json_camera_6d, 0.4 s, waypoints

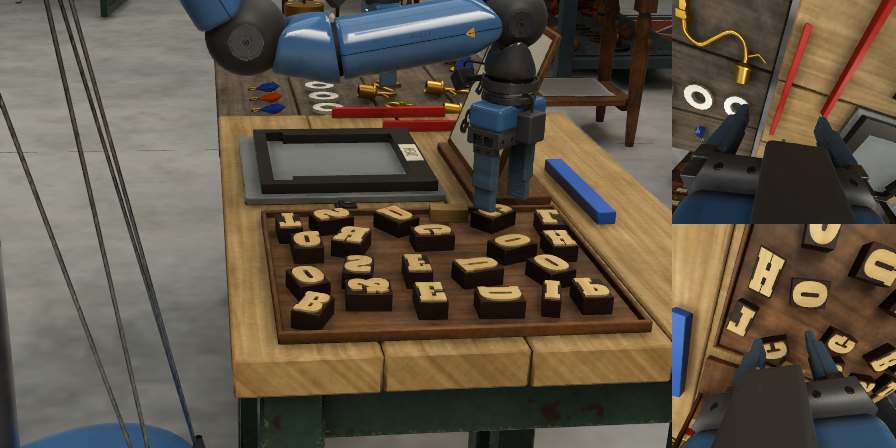R 209 -37 1413, -2 93 36, -71 24 -66, 58. L 75 -262 1931, -2 93 36, 24 36 -90, 94. Base. Camera 536, 2 -93 -36
{"right": {"position": [0.209, -0.037, 1.413], "rotation": [0.706, 0.269, -0.655, -0.708, 0.242, -0.663], "gripper": 0.058}, "left": {"position": [0.075, -0.262, 1.931], "rotation": [0.971, -0.067, 0.229, 0.238, 0.357, -0.904], "gripper": 0.094}, "base": [0.000, 0.000, 0.000]}

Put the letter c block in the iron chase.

{"right": {"position": [0.206, -0.048, 1.440], "rotation": [0.700, 0.271, -0.661, -0.714, 0.240, -0.658], "gripper": 0.058}, "left": {"position": [0.075, -0.262, 1.931], "rotation": [0.971, -0.068, 0.229, 0.238, 0.357, -0.903], "gripper": 0.094}, "base": [0.000, 0.000, 0.000]}
